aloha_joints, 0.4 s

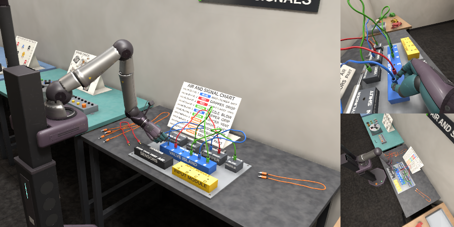R joints 24 60 9 111 59 -57 45, 505 -267 895, 65 -30 -70, -42 -91 0, 2, tips 16 36 124, 16 60 125, 7 45 63, -10 43 56, -22 42 51. Torso joints 780. Base. Camera -658 -1324 1726, 68 61 -40, 67 -74 2
[0.426, 1.046, 0.165, 1.938, 1.025, -1.003, 0.791, 0.02, 0.016, 0.036, 0.124, 0.016, 0.060, 0.125, 0.007, 0.045, 0.063, -0.010, 0.043, 0.056, -0.022, 0.042, 0.051, 0.780, 0.000, 0.000, 0.000]

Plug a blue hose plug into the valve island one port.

[0.425, 1.078, 0.161, 1.925, 1.009, -1.012, 0.811, 0.00, 0.017, 0.050, 0.119, 0.018, 0.046, 0.120, 0.007, 0.045, 0.063, -0.010, 0.043, 0.055, -0.022, 0.042, 0.051, 0.780, 0.000, 0.000, 0.000]
